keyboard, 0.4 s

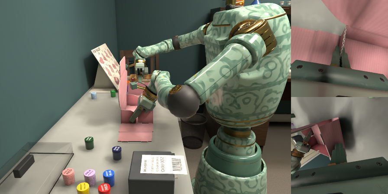R -35 346 1143, -1 78 -63, 1 63 78, 0. L -61 401 850, -58 82 0, 0 0 100, 3. Base. Camera 1207, 0 33 94, 100 1 0

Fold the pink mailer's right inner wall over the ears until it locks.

R> r18 s24 i1 L> x3
